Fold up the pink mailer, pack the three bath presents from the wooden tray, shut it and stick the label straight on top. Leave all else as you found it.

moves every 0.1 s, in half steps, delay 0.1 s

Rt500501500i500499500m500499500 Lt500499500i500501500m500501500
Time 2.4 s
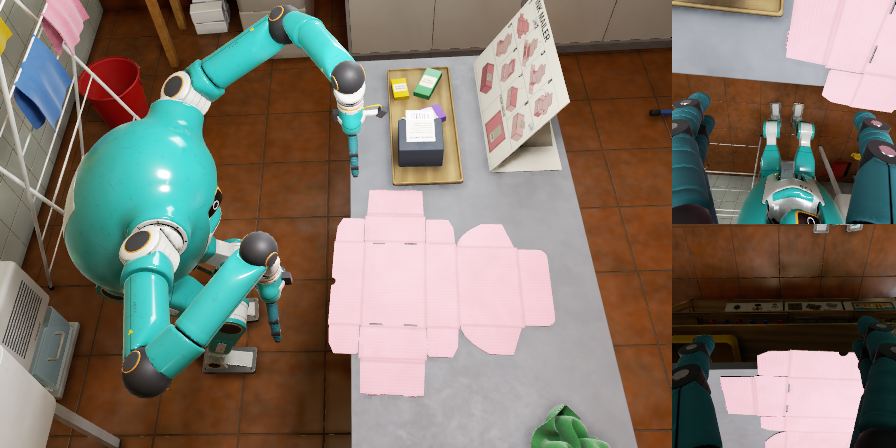C557 R446811401501600500498500600126t500425646i512574647m488574647e394772349 L489801501500600500503500400126t500575645i512426647m488426647e451756563

R500494500t500509500i500491500m500491500 L500494500t500491500i500509500m500509500
R500484500t500512500i500488500m500488500 L500484500t500488500i500512500m500512500
R500484500t500511499i500489499m500489499 L500484500t500489500i500511500m500511500
Rt500508499i500490499m500490499 L500492500t500492500i500511500m500511500
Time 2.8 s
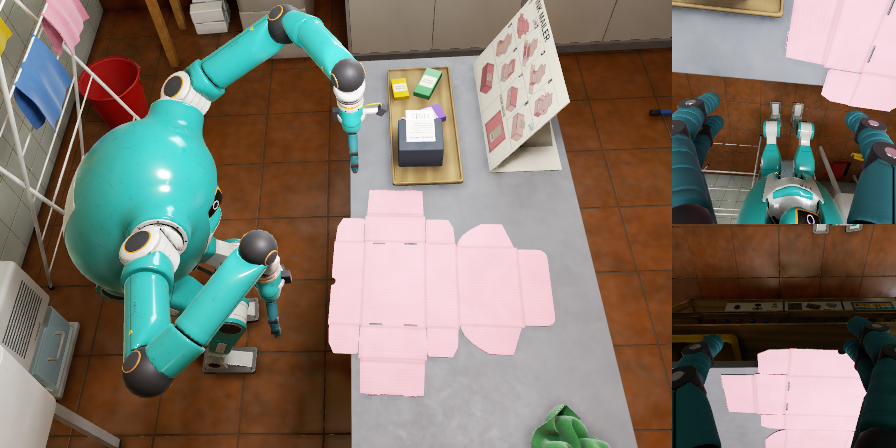C557 R446809401501600500498500600108t500437646i512562647m488562647e394772349 L489799501500600500503500400109t500564646i512438647m488438647e451755562

Rt500506500i500489500m500489500 Lt500493500i500511500m500511500
R500500500t500506500i500488500m500488500 Lt500494500i500511500m500511500
Rt500506500i500488500m500488500 Lt500494500i500511500m500511500
R500494500t500507500i500488500m500488500 L498494500t500494500i500511500m500511500
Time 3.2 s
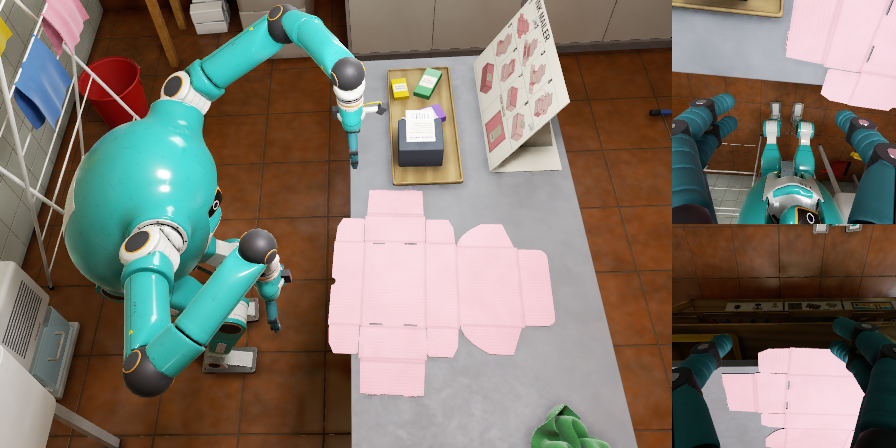C557 R446809401501600500498500600086t500445646i512548647m488548647e394772349 L489799501500600500503500400088t500556646i512451647m488451647e451755562

R500482500t500508500i500488500m500488500e500488500 L498480500t500493500i500511500m500511500e506500500
R500464500500500498500t500509500i500488500m500488500e500474500 L498462500500500498500t500492500i500511500m500511500e509496498
R500450502t500509500i500488500m500488500e500464500 L500448500t500491500i500512500m500512500e505484495
R498450501t500509500i500495500m500495500e501460502 L500446500t500491500i500511500m500511500e502476492
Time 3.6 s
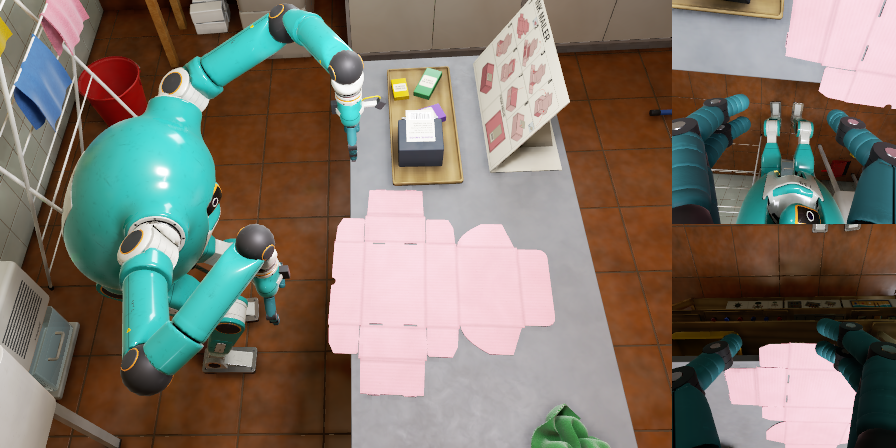C557 R446802401502600500498500600062t500454646i512534647m488534647e394767349 L489791501501600500503500400065t500547646i512464647m488464647e452754562

R500456502t500509500i500495500m500495500e498456501 L500454500500500500500t500491500i500505500m500505500e500472494
R500462500t500511500i500496500m500496500e493454502 L500462500t500490500i500504500m500505500e497470497
R500462500t500504500i500499500m500499500e491452502 L498460500t500488500e495468495
R500464500t500505499i500495499m500495499e489450501 L498462500t500497499i500505499m500505499e495468495
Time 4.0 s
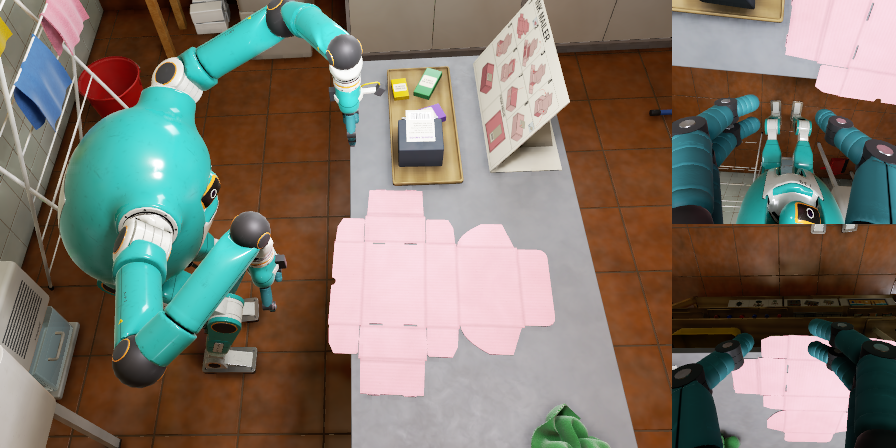C557 R446792401502600500498500600047t500465646i512529647m488529647e393757350 L489781501501600500503500400046t500535646i512471647m488471647e451747560

R500464502t500511498i500490498m500490498e489446503 L500466500t500491498i500509498m500509498e493470494
R501468502t500505500i500499500m500499500e486442505 L502470500t500497500i500501500m500499500e493472494
R502482500501498502500t500502500i500500501m500500501e486442505 L504486501t500497500m500497500e495480495
R502498500t500499501i500504501m500504501e493466504 L504502499500500502500i500496501e499498496
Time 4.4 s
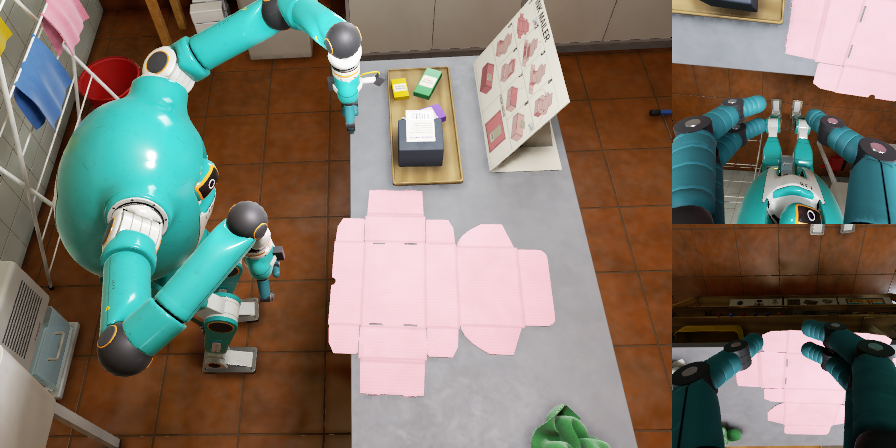C557 R446786401501600500497500600037t500471645i512526646m488526646e391745351 L489775501501600500503500400038t500529645i512474646m488474646e449741559

Re500490502
Ri500502500m500502500
R500496500
L498496501
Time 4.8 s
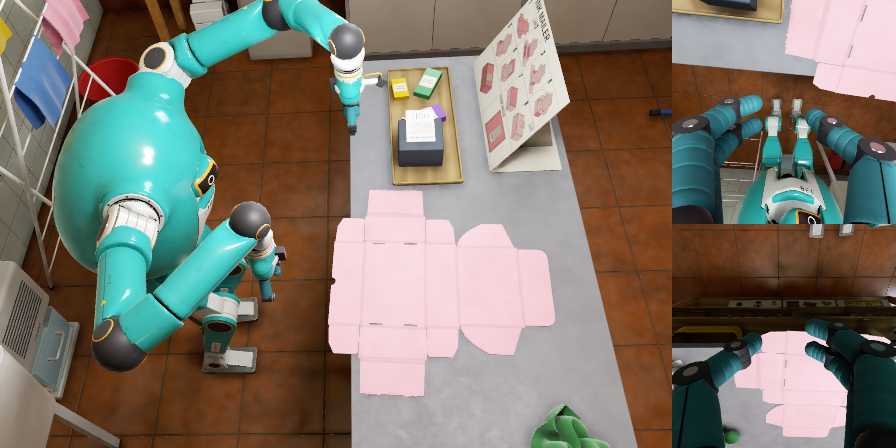C557 R446787401501600501497499600039t500471645i512528647m488528647e391744351 L489776501499600500503500400040t500529645i512472647m488472646e450742559

R500498500
B500497500
B499492499
B499487498
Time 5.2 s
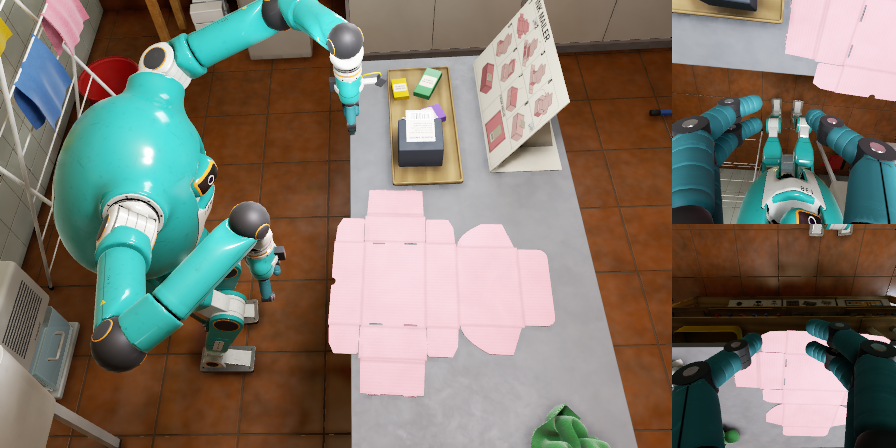C557 R446786400501600500497500600040t500471645i512528647m488528647e390744350 L489776500500600500503500400040t500529645i512472647m488472646e450742557

B498483498
B498479498
B498475498
B497471497
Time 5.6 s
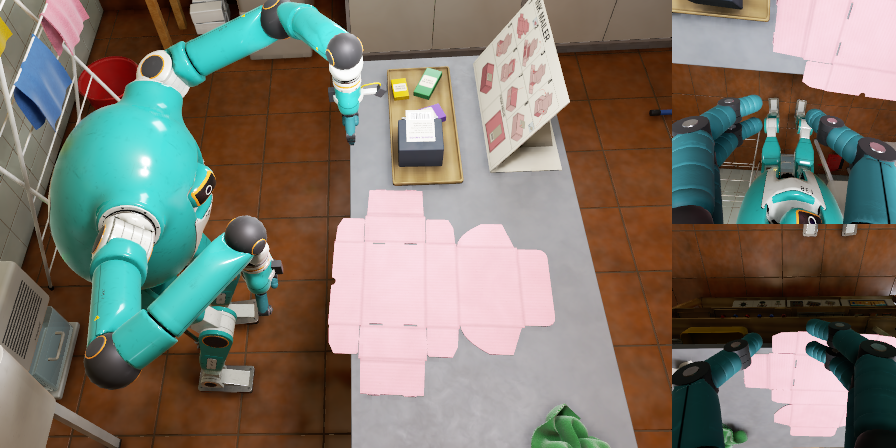C557 R445786389501600500498500600040t500471645i512528647m488528647e389744341 L489776488500600500502500400040t500529645i512472647m488472646e450742548

B497468496
B497466496
B496464496
B496463496
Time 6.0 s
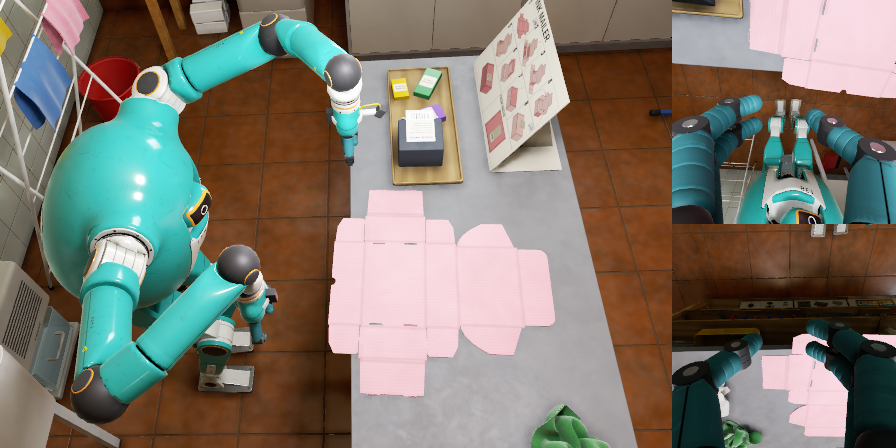C557 R442786373501600501499499600040t500471645i512528647m488528647e386744326 L488776472500600500501500400040t500529645i512472647m488472646e449742533

B496462496
B496462496
B497463496
B497465496
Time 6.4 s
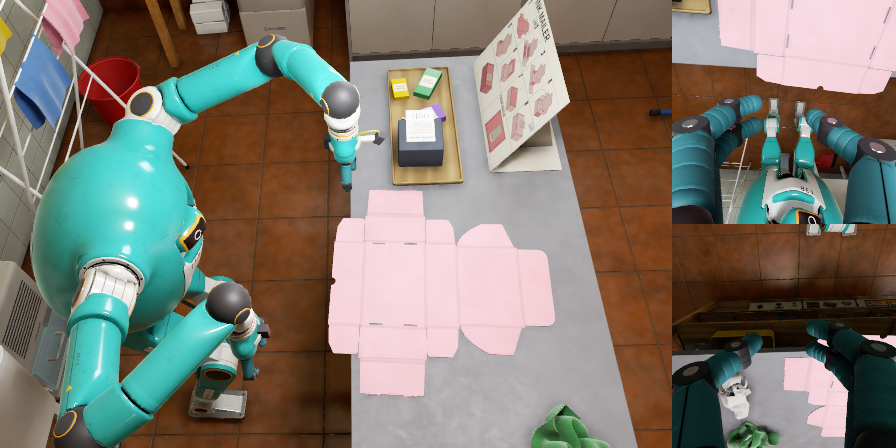C557 R440786357501600501500499600040t500471645i512528647m488528647e383744309 L486776456500600500500500400040t500529645i512472647m488472646e449742515

B497466497
B497468497
B497471497
B497475497
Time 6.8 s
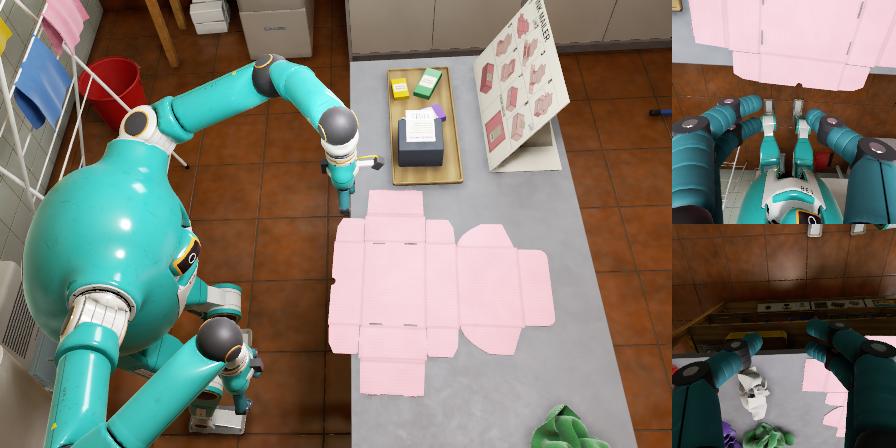C557 R438786342501600501501499600040t500471645i512528647m488528647e380744295 L485776440500600500499500400040t500529645i512472647m488472646e448742500

B498479498
B498483498
B499487498
B499492499
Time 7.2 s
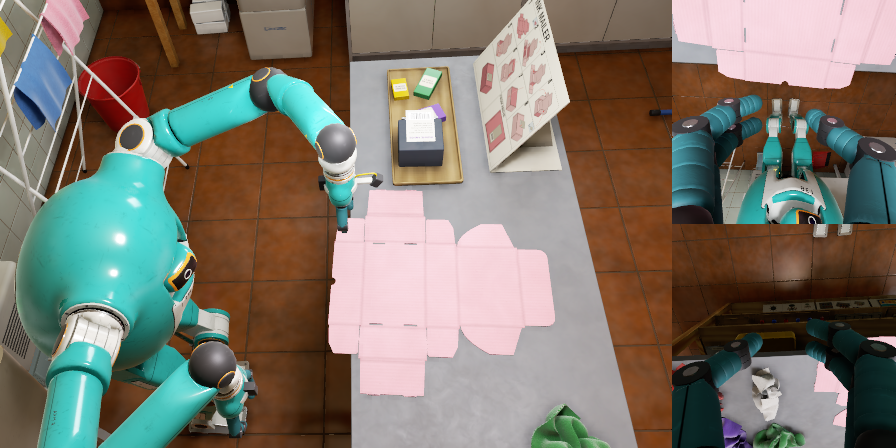C557 R436786334501600501502499600040t500471645i512528647m488528647e378744288 L484776432500600500498500400040t500529645i512472647m488472646e447742492

hold
hold
hold
hold
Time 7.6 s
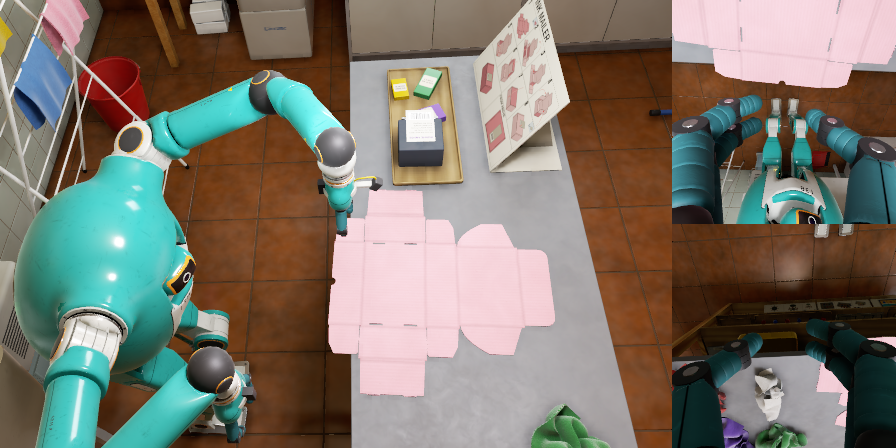C557 R436786334501600501502499600040t500471645i512528647m488528647e378744287 L484776432500600500498500400040t500529645i512472647m488472646e447742491

hold
hold
L499502498
L498504493495502503500
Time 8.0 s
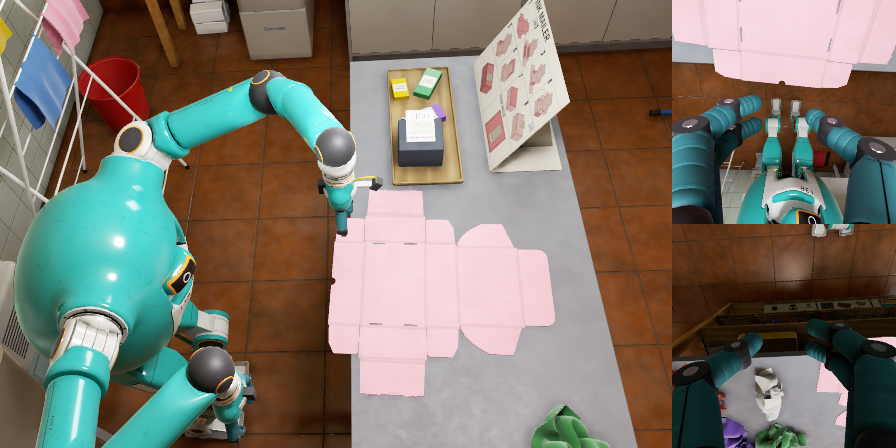C557 R436786334501600501502499600040t500471645i512528647m488528647e378744287 L484776431500600500498500400040t500529645i512472647m488472646e447742491

L496508483489504503500
L494512474484506506500
L490514467477508509500e502510509
L486514457473508510500
